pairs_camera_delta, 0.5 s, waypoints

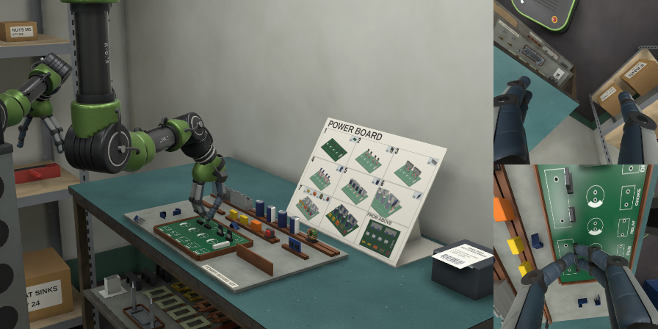R -99 124 1684, -3 97 24, -82 11 -56, 0, tips 0 -9 145, 12 8 147, -12 8 147. L -603 -57 1913, 0 96 28, -94 -10 34, 126, tips 0 75 145, 12 -74 147, -12 -74 147. Base. Camera 654, 0 -96 -28

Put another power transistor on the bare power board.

R: position x=+1 y=+10 z=+4 rotation rx=-0.1 ry=+1.0 rz=+0.3 grip=+1 thumb thumb_x=+0 thumb_y=+6 thumb_z=-2 index index_x=+0 index_y=-5 index_z=-2 middle middle_x=+0 middle_y=-5 middle_z=-2 | L: position x=+0 y=+0 z=+0 | base forward=+0 left=+0 turn_left=+0.0
